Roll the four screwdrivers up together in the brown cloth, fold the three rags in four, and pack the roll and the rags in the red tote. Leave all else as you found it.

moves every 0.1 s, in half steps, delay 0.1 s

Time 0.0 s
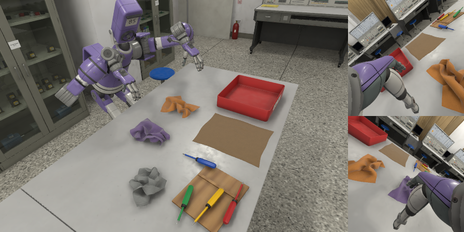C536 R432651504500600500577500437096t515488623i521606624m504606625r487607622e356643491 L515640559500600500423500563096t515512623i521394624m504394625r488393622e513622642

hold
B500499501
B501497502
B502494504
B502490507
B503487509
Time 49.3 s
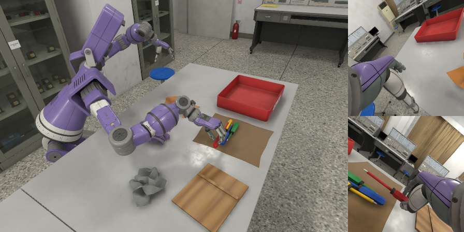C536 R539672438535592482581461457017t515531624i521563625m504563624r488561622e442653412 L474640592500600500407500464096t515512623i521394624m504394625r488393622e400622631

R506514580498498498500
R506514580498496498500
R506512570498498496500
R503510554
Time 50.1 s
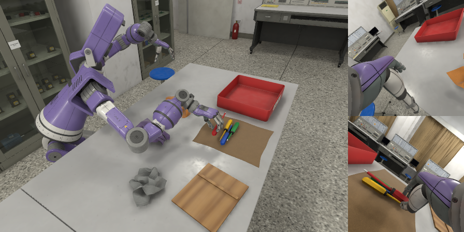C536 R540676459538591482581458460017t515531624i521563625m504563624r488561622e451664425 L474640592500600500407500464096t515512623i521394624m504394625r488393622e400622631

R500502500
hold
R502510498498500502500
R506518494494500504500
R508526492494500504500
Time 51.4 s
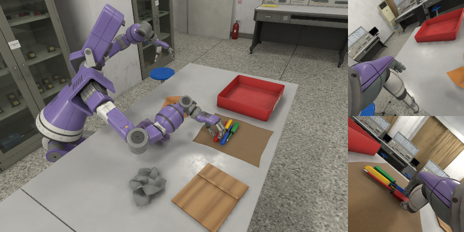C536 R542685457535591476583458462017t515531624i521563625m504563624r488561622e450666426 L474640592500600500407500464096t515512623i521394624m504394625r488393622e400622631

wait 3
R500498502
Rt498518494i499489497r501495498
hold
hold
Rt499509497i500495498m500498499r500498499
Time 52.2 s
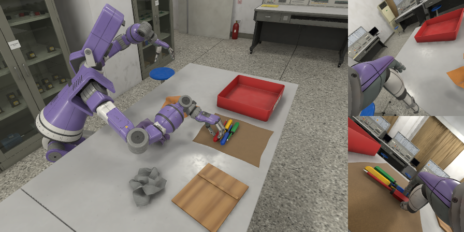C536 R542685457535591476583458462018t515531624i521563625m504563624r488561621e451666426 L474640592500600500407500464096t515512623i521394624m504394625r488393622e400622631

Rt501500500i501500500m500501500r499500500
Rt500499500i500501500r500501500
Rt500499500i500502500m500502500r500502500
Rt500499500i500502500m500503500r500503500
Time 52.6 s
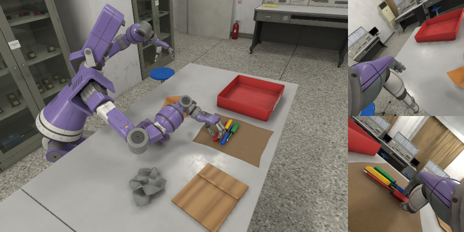C536 R542685457535591476583458462021t515528624i521565625m504564624r488562621e451666426 L474640592500600500407500464096t515512623i521394624m504394625r488393622e400622631

Rt500497500i500503500m500503500r500504500
Rt500495500i500505500m500505500r500509500
Rm500504501
Rt500497500i500503500
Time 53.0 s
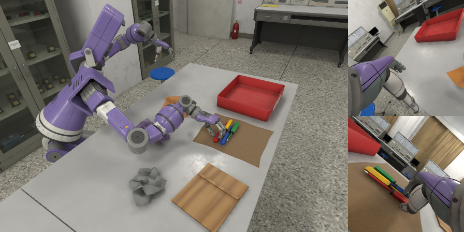C536 R542685457535591476583458462028t515525624i521569625m504569624r488569621e451666426 L474640592500600500407500464096t515512623i521394624m504394625r488393622e400622631

Rt500497500
Rm500501500
Rt500497501
hold
Rt500497501
hold
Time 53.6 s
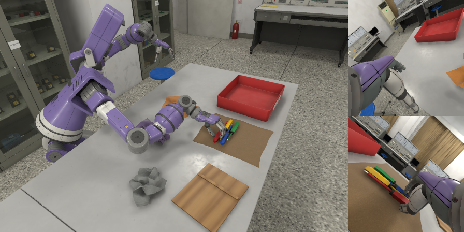C536 R542684457535591476583458462032t515524624i521571625m504571625r488572621e451666426 L474640592500600500407500464096t515512623i521394624m504394625r488393622e400622631

R498498500t499496500
R496490502
R494480506
R492472508t500501500
R488470507
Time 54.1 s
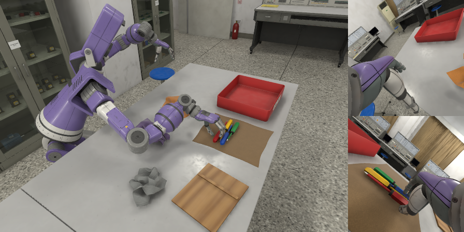C536 R541682458535591476583458462036t514520624i521571625m504571625r488572621e451665426 L474640592500600500407500464096t515512623i521394624m504394625r488393622e400622631

R486468505502500502500
R482470499504498504500
R476468495506496508500
R467466484509494514500
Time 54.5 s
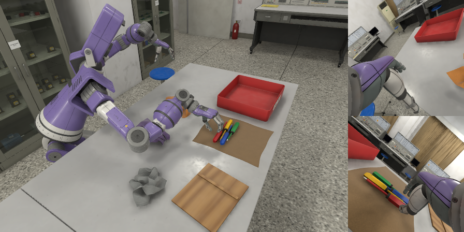C536 R538676458533592478584461462034t515522624i521571625m504571625r488572621e451662424 L474640592500600500407500464096t515512623i521394624m504394625r488393622e400622631

R461464476515490521500
R457464472515488523500
R457466474515490523500
R465472480513492519500e481464471
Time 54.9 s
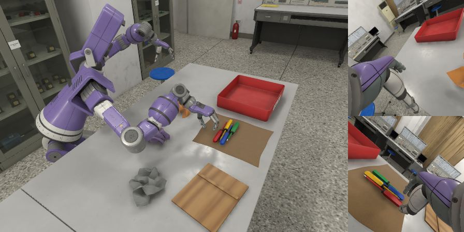C536 R530669455523597488590474465034t515522624i521571625m504571625r488572621e448657419 L474640592500600500407500464096t515512623i521394624m504394625r488393622e400622631

R477480487509494512500
R486488491506496508500
hold
hold
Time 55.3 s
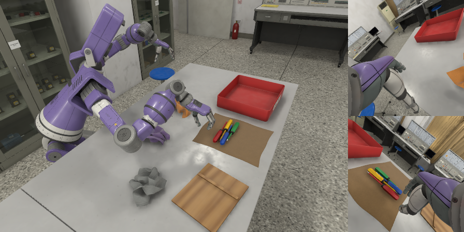C536 R524665452513599496594486468034t515522624i521571625m504571625r488572621e445651414 L474640592500600500407500464096t515512623i521394624m504394625r488393622e400622631

hold
hold
R500500502 B500500499
R502500504 B501501498
R502500506500498500500 B501502497
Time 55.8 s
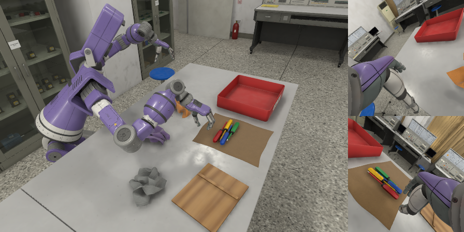C536 R524665452513599496594486467034t515522624i521571625m504571625r488572621e445652414 L474640592500600500407500464096t515512623i521394624m504394625r488393622e401622631

R504500506 B501502496
R504500506500498500500 B501502494
R504500506500498500500 B502503493
R505502510500496500500 B502503493
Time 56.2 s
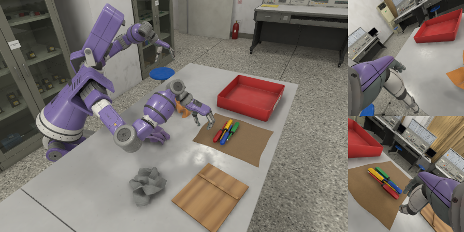C536 R524665451513599496594486467034t515522624i521571625m504571625r488572621e445652415 L475640591500600500406500465096t515512623i521394624m504394625r488393622e402622631

R505500512 B502504492
R505500512500496500500 B502504490
R505500514500496500500 B503505489
R507500516500494500500 B503505489
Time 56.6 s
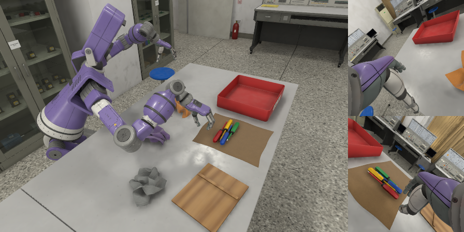C536 R524665452513599496594486467034t515522624i521571625m504571625r488572621e444653416 L477640590500600500405500468096t515512623i521394624m504394625r488393622e405622632

R509500516 B504505488
R509500518500494500500 B504506486
R509500518500494500500 B504506485
R509500520500494500500 B504507484
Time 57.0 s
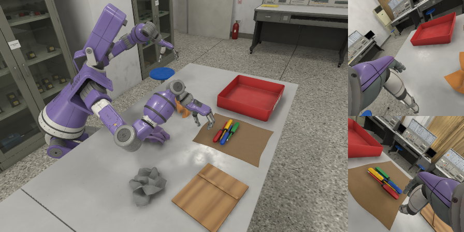C536 R524665452513599496594487468034t515522624i521571625m504571625r488572621e443655418 L482640588500600500404500472096t515512623i521394624m504394625r488393622e412622633

R509500520500494498500 B504507484
R511500523500494500500 B504507484
R511500525500492500500 B505508482
R513500525500492500500 B505508481
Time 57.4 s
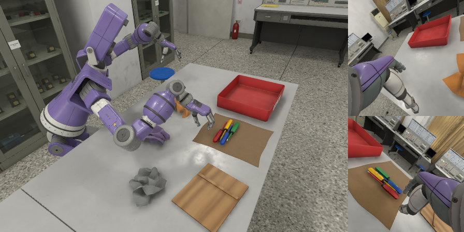C536 R524665452513599496594486468034t515522624i521571625m504571625r488572621e442656420 L486640585500600500403500477096t515512623i521394624m504394625r488393622e418622634

R513500525500492500500 B505508480
R513500527500492500500 B505509480
R513500527500492500500 B506509479
R512502531500492500500 B506509479
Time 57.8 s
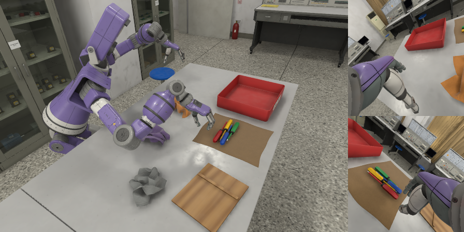C536 R524665451513599496594486468034t515522624i521571625m504571625r488572621e441657422 L490640582500600500402500481096t515512623i521394624m504394625r488393622e424622634

R513500529500492500500 B506509478
R513500529500490500500 B506510477
R512500531500490500500 B506510476
R514500533500490500500 B506510476
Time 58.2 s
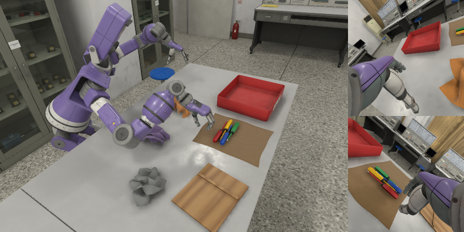C536 R524665451513599495594487468034t515522624i521571625m504571625r488572621e440658425 L495640578500600500401500488096t515512623i521394624m504394625r488393622e433622634

R516500531500490498500 B507511476
R516500531500490498500 B507511476
R516500533500490500500 B507511475
R514500533500490500500 B507511475
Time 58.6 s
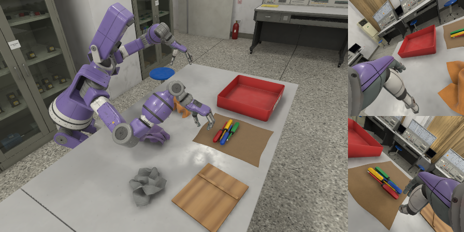C536 R524665452513599495594486468034t515522624i521571625m504571625r488572621e439659428 L502640573500600500400500496096t515512623i521394624m504394625r488393622e445622633

R514500533500490500500 B507511474
R516500535500490500500 B507511474
R516500535500490500500 B507511474
R514500535500490500500 B507511474
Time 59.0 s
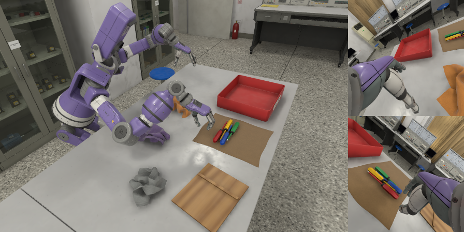C536 R524665451513599495594486467034t515522624i521571625m504571625r488572621e438659431 L507640567500600500400500503096t515512623i521394624m504394625r488393622e455622632

R514500535500490500500 B507511474
R516500535500490500500 B507512473
R516500535500490500500 B507512473
R516500535500490500500e515496511 B507511474
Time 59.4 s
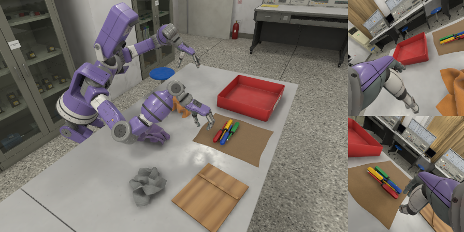C536 R524665451513599495593486467034t515522624i521571625m504571625r488572621e437660434 L512640561500600500401500511096t515512623i521394624m504394625r488393622e465622629

R516500533500490500500 B507511474
R516500533500490500500 B507511474
R516500535500490500500 B507511474
R514500535500488500500 B507511474
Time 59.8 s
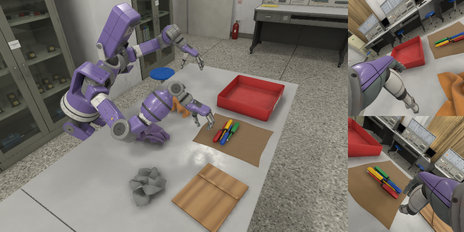C536 R524665451513599495593486467034t515522624i521571625m504571625r488572621e435659436 L517640555500600500402500518096t515512623i521394624m504394625r488393622e475622626

R514500533500490500500 B507511474
R514500531500490500500 B507511475
R516500533500490498500 B507511475
R516500533502490498500 B507511475
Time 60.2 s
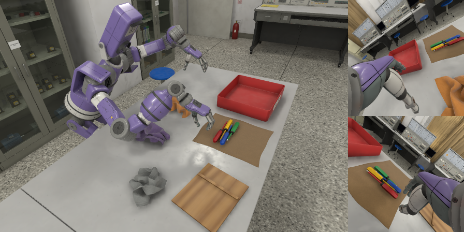C536 R524665451513599495593486467034t515522624i521571625m504571625r488572621e434660439 L521640548500600500403500526096t515512623i521394624m504394625r488393622e484622623

R514500531502490500500 B506510476
R514500531500490500500 B506510476
R512500531500490500500 B506510477
R512500531500492500500 B506510477
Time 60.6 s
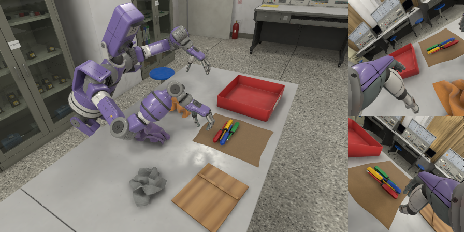C536 R524665451513599495593486467034t515522624i521571625m504571625r488572621e433660441 L524640541500600500405500532096t515512623i521394624m504394625r488393622e493622618

R515500529500492500500 B506510478
R515500529500492500500 B506509478
R513500527500492500500 B506509479
R511500525500492500500 B506509480
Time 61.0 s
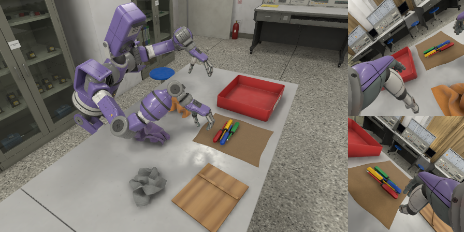C536 R524665451513599495593486467034t515522624i521571625m504571625r488572621e433660442 L526640536500600500407500537096t515512623i521394624m504394625r488393622e498622615

R513500525500492500500 B505509481
R513500527500492500500 B505508481
R511500523500492500500 B505507482
R509500520500494500500 B505507483
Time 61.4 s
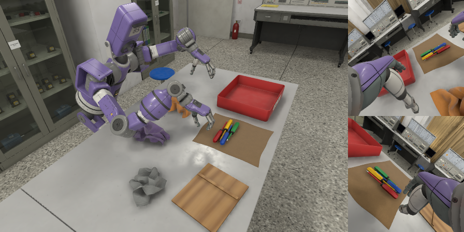C536 R524665451513599495593486467034t515522624i521571625m504571625r488572621e433660444 L528640531500600500410500543096t515512623i521394624m504394625r488393622e505622611

R511500521500494500500 B504507484
R509500520500494500500 B504507485
R507500518500494500500 B504506485
R507500516500494500500 B503506486
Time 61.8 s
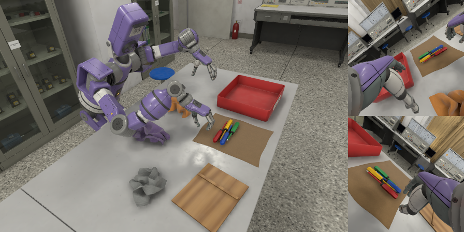C536 R523665451513599495593486467034t515522624i521571625m504571625r488572621e432660446 L530640526500600500412500547096t515512623i521394624m504394625r488393622e512622606

R509500516 B503505488
R507498516500496500500 B503505489
R507500512500496500500 B503505489
R505502510500496500500 B503504490
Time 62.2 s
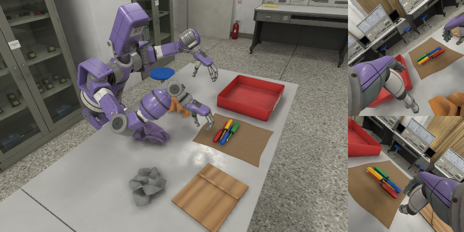C536 R523665451513599495593486466034t515522624i521571625m504571625r488572621e432660447 L531640523500600500413500550096t515512623i521394624m504394625r488393622e514622604

R505500512500496500500 B502504492
R503500510 B502503493
R504500508500498500500e500494498 B501503494
R504500506500498500500 B501502494
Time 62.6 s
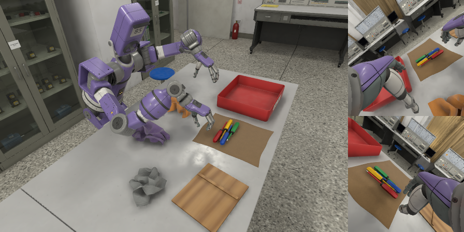C536 R523665451513599495593486466034t515522624i521571625m504571625r488572621e432660447 L531640520500600500415500552096t515512623i521394624m504394625r488393622e517622602

R502500504 B501502496
R502500504 B501501497
B501501498
R502500502
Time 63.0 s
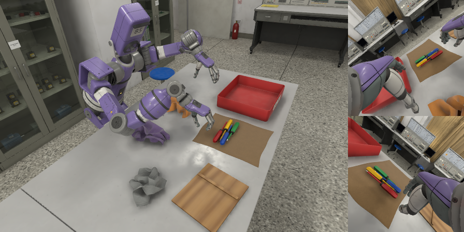C536 R523665450513599495593486466034t515522624i521571625m504571625r488572621e431659447 L531640519500600500415500553096t515512623i521394624m504394625r488393622e518622601

hold
R500500502500498500500
hold
hold
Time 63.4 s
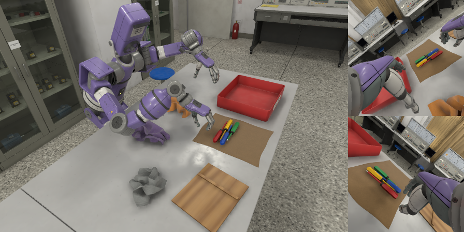C536 R523665451513599495593486467034t515522624i521571625m504571625r488572621e432659447 L531640519500600500415500553096t515512623i521394624m504394625r488393622e519622601

hold
R500502502500502502500t500502500r500499500 L504508494t500496501i500504501m500504500r500505500
R500504502502504502500t501507499i500497500m500499500 L509518488t500490501i500510501m500510500r500510500
R500508504502506504500t500502500i500499500 L515532479t500490501i500512501m500512500r500512500
R498512504502508506500t500499500 L521542471t500488500i500512500m500512500r500512500
